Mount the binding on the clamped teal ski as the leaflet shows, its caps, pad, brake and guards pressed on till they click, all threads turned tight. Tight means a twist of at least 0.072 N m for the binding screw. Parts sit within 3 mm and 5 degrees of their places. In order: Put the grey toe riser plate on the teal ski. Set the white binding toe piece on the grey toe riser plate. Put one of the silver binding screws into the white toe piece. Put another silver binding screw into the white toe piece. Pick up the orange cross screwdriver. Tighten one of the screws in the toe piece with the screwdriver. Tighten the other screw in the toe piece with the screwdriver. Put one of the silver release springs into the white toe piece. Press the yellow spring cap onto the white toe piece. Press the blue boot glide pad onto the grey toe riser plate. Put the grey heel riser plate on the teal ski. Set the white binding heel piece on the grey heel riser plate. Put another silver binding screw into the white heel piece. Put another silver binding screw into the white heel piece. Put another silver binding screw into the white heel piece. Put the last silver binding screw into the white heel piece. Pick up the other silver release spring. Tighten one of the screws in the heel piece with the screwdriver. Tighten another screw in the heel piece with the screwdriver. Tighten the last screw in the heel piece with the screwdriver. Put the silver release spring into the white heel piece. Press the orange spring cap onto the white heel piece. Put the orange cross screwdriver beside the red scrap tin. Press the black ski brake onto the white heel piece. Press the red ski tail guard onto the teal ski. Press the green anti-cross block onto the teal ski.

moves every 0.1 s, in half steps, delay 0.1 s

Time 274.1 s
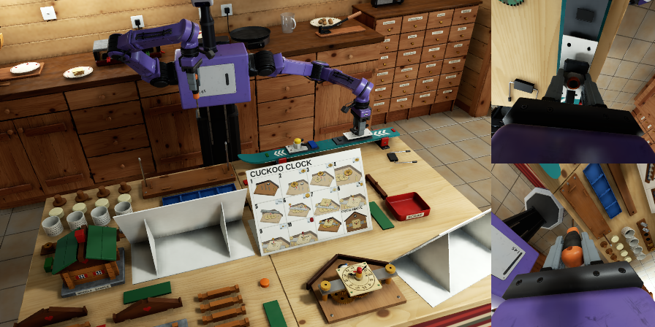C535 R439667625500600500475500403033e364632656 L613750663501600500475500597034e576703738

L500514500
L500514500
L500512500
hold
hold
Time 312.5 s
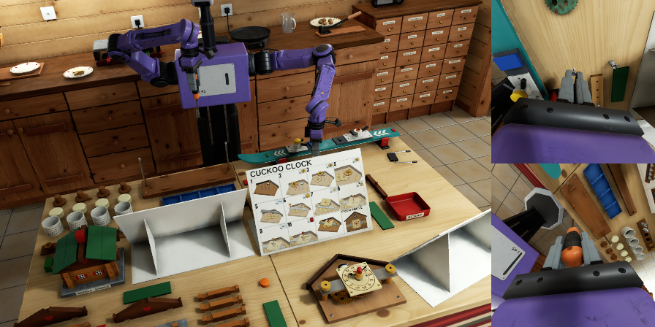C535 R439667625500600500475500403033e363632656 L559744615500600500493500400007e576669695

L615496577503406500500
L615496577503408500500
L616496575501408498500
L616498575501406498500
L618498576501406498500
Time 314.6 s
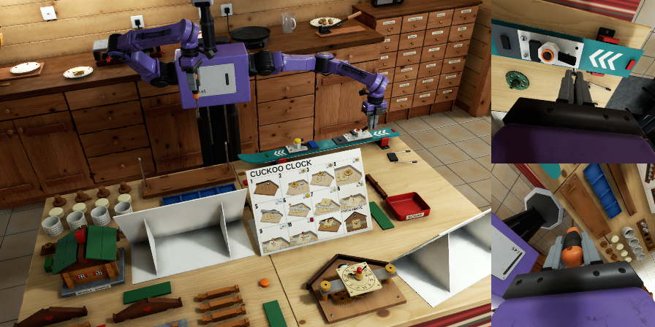C535 R439667625500600500475500403033e364632656 L626744659500600500597500525007e580690729

hold
hold
hold
hold
hold
L498500499
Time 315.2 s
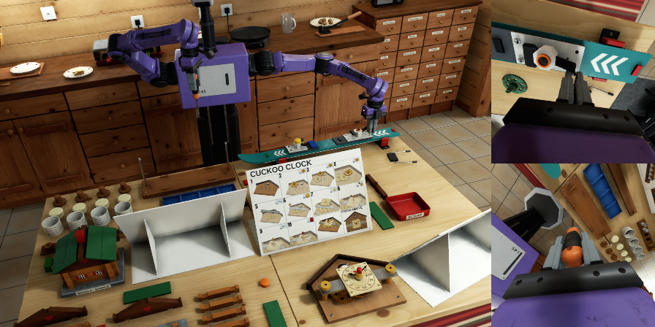C535 R439667625500600500475500403033e364632656 L626749660498600499597502525007e580690730

L498504499499500502500
L498506499
L497510500
L497510500
L499512502
L500512500
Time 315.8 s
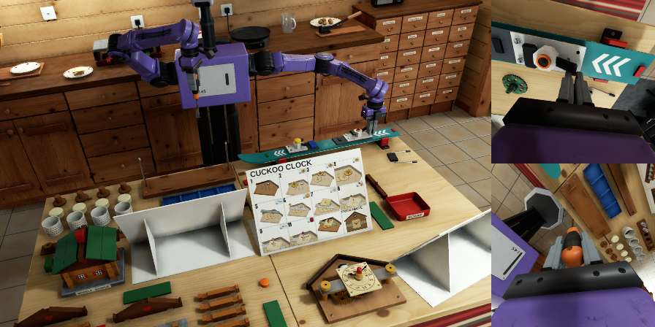C535 R439667625500600500475500403033e364632656 L626750659498600498597503525007e580690730

L500512500
L500512500
L500512500
L500512500
L500510500
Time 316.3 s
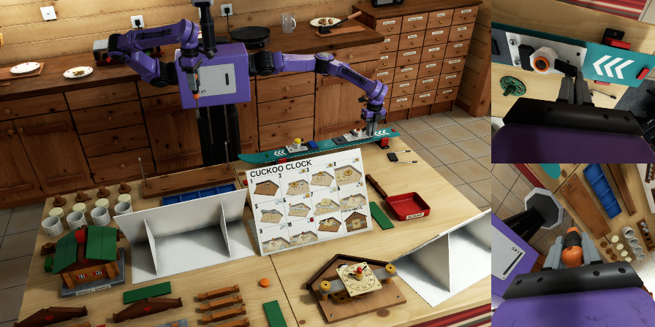C535 R439667625500600500475500403033e364632656 L626753659498600498597503525007e580690729

L500508500
hold
hold
L500500500
hold
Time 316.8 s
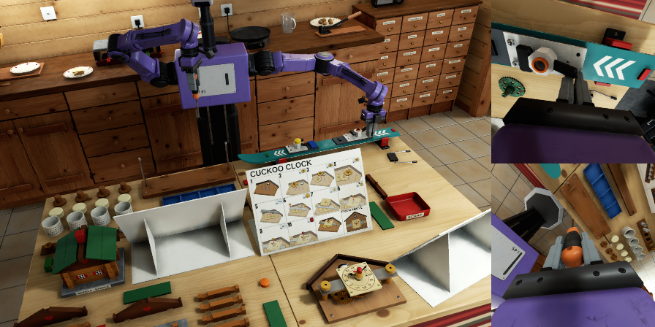C535 R439667625500600500475500403033e364632656 L626753659498600498597503525007e580690729

hold
hold
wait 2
L500500500500500500510
L500500500500500500507
hold
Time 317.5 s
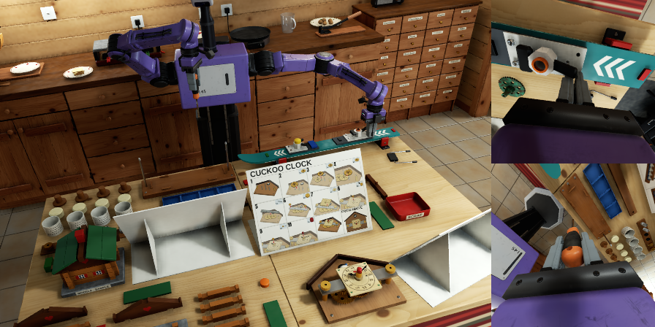C535 R439667625500600500475500403033e364632656 L626753659498600498597503525014e580690729

hold
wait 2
L489466494500508500500
L475436486500520500500
L444430465500546500500
L413448449501570498500
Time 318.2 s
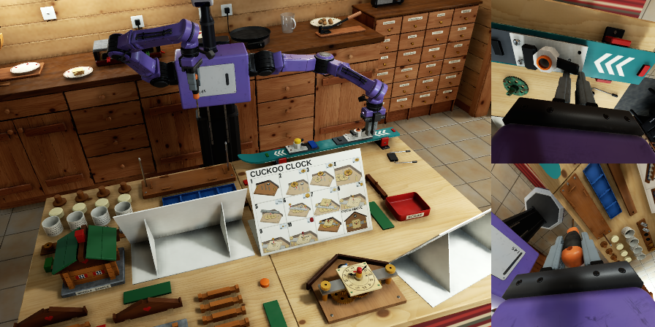C535 R439667625500600500475500403033e364632656 L625749658497600498598503521014e580690730

L389472434501588498500
L380488427501596498500
L377496424500598500500
L374500425500598500500
L374500425500598500500
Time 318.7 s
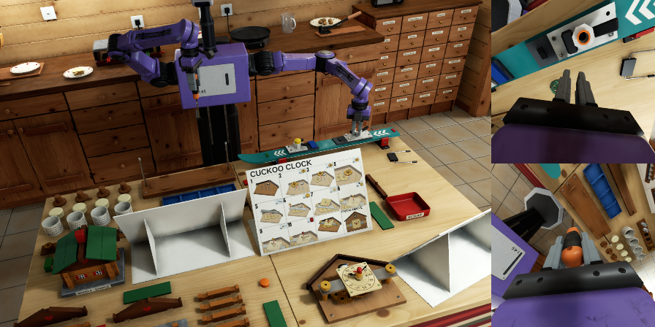C535 R439667625500600500475500403033e364632656 L604743645499600500593501464014e581686726

L374502425500598500500
L375502423500598500500
L375502423499598502500
L375502423499598502500
L375502423499598502500
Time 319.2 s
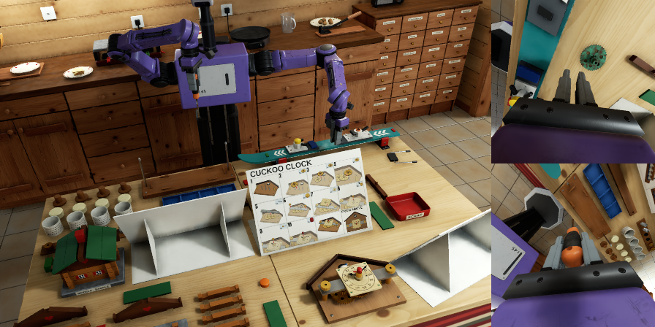C535 R439667625500600500475500403033e364632656 L578743630500600502547501412014e580674712

L374500422499600502500
L374500422499600502500e460472400
L374500422499600502500e455482401
L374502422499598502500e449490401
L374502422499598502500e442496401
